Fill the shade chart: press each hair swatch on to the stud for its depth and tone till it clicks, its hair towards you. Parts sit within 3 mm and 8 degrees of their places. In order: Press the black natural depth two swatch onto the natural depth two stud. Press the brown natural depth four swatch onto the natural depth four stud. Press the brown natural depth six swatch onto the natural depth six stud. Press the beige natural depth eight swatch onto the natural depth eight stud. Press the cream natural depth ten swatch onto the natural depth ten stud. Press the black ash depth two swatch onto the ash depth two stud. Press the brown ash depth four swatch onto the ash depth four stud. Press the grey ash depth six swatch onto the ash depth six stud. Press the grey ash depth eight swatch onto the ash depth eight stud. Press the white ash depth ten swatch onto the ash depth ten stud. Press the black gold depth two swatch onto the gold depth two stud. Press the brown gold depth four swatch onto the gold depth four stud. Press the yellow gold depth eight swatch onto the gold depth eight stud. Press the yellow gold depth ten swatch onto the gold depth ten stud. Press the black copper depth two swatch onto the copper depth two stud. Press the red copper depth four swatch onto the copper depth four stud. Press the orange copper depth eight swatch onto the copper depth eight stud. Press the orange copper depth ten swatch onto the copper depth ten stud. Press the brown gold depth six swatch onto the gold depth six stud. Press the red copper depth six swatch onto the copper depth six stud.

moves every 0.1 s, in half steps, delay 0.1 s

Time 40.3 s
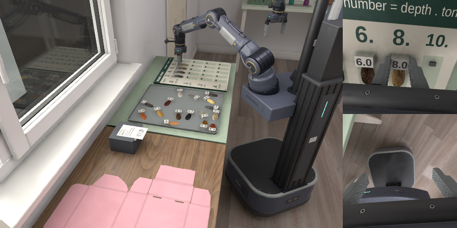C535 R658647669500600500594500535110e721567628 L514701680501600500525500597029e560609626

L501504498501500503514
L501500498501500503509
hold
L501496498
L500482500
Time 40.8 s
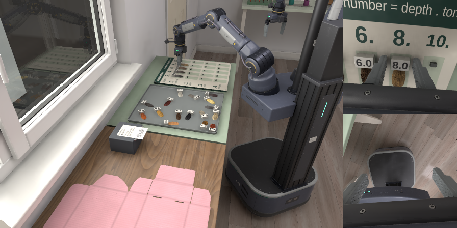C535 R658647669500600500594500535110e721567628 L514701680501600500525500597043e560609626

L501470498
L503456493
L504448480500504500500
L508460454500514500500
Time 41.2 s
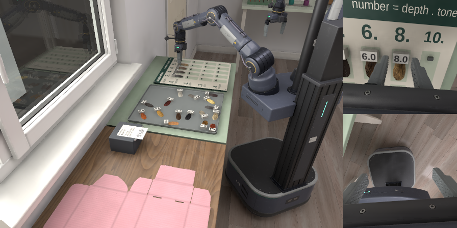C535 R658647669500600500594500535110e721567628 L514694679500600500525500597038e561605625

L513480425500524500500
L520492398500532500500
L525496381500536500500
L527498375500538500500
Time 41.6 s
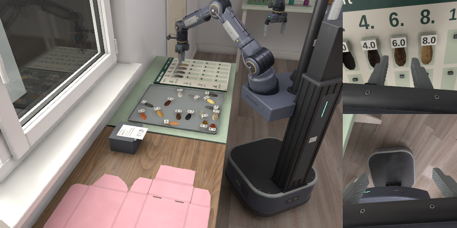C535 R658647669500600500594500535110e721567628 L517690661500600500543500590038e563593614

L528498373500540500500
L531498370498542499500
L532498373498540499500
L534498374500540500500
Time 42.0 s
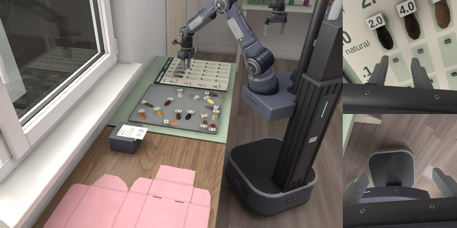C535 R658647669500600500594500535110e721567628 L523690634500600500568500573038e565580595

L535498372500540500500
L537498372498540499500
L539500373498540499500
L540500376498540499500
